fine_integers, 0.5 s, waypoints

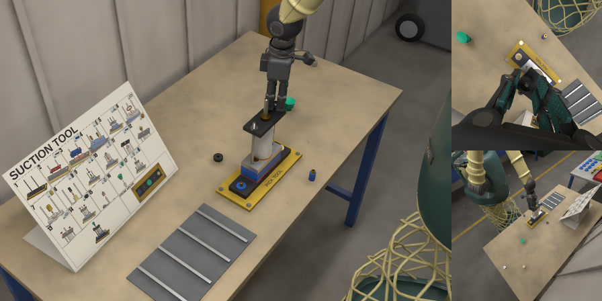R 555 -201 245, 1 0 -100, 3 100 0, 33. Base. Camera 521 848 1058, 11 -71 -69, -99 -16 1
55502,-20134,24541,421,31311,4,3271,0,0,0

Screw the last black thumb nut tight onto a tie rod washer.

55499,-20063,26977,372,31313,49,3358,-21,3,-8
